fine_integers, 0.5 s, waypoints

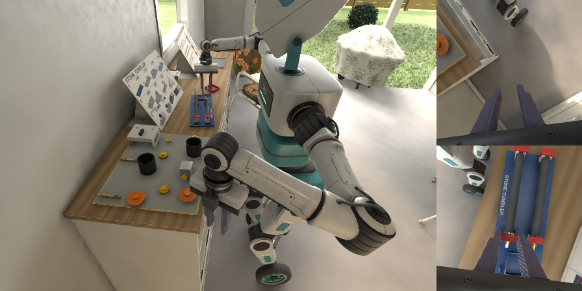R 348 -472 83, 0 21 -98, 100 1 0, 31. L 339 430 177, 0 0 -100, -82 57 0, 32. Base. Camera 372 787 750, -6 -77 -64, -100 6 2
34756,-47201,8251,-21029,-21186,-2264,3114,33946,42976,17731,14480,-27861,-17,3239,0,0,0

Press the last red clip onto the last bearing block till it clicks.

34750,-47374,7752,-21036,-21242,-2236,27,33950,42983,17725,14478,-27862,-25,3239,-1,3,0
